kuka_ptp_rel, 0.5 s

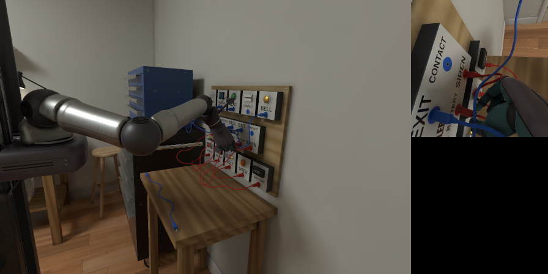R joints 47 98 102 85 53 -79 -27, 728 -63 219, 69 42 -59, 0 -81 -59, 6, tips 15 32 124, 16 61 126, 7 44 74, -10 40 66, -22 39 60. Torso joints 728. Base. Camera 200 -785 456, 46 86 -23, 89 -46 4

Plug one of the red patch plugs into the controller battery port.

PTP_REL {A1 -0.03, A2 0.04, A3 -0.01, A4 -0.06, A5 -0.10, A6 0.24, A7 0.08}
GRIP(0.5)
SET_thumb({thumb_x -0.1, thumb_y 6.4, thumb_z -0.8})
SET_index({index_x 1.4, index_y -9.7, index_z -1.2})
